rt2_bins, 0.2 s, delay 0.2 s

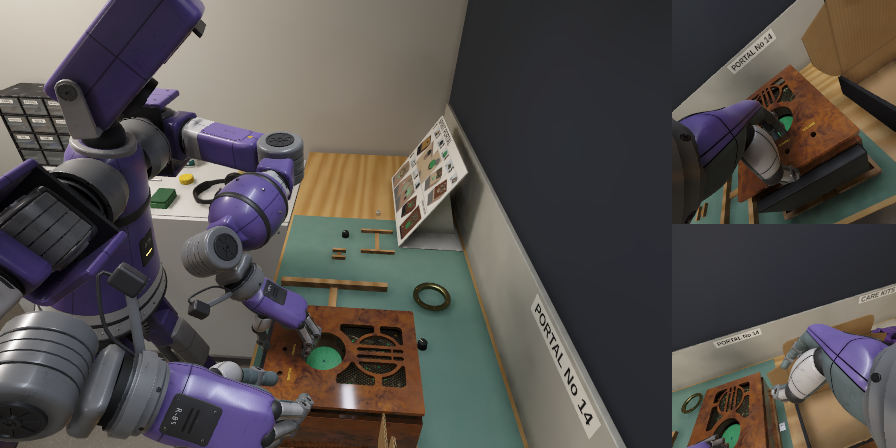R 420 -390 1254, 35 62 -71, 87 -50 -1, 17, tips 15 24 125, 15 69 126, 6 44 74, -10 40 66. L 375 -196 1065, -1 1 -100, -100 0 1, 52, tips 15 -13 124, 22 -80 125, 6 -81 125, -10 -42 56. Base. Camera 483 -619 1641, -5 81 -58, 100 7 2

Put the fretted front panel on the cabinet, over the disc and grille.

0 128 128 128 128 128 128 209 128 128 128 128 128 128 128 128 128 128 128 128 128 128 125 128 128 128 156 128 128 128 128 128 128 128 128 128 128 128 128 128 128 128
